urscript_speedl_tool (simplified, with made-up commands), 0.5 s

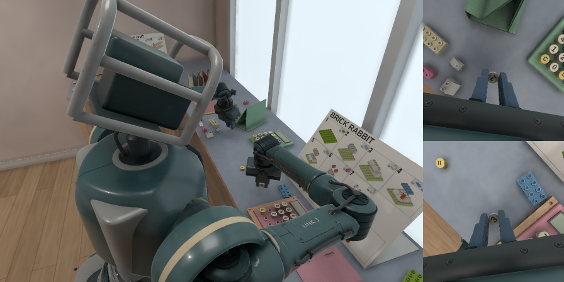R 158 657 722, 5 95 30, 97 3 -25, 18. L 70 639 1105, 19 93 30, 74 7 -67, 18. Base. Camera 715, -2 55 84, 100 3 0

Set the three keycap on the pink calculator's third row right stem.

right: speedl(in_tool([-0.091, 0.058, -0.068, -0.43, -0.13, 1.37]), a=5)
right: rq_move(225)
left: speedl(in_tool([-0.060, 0.160, -0.158, -0.14, 0.05, 1.73]), a=5)
left: rq_move(225)
set_base([0.000, 0.000, 0.000])
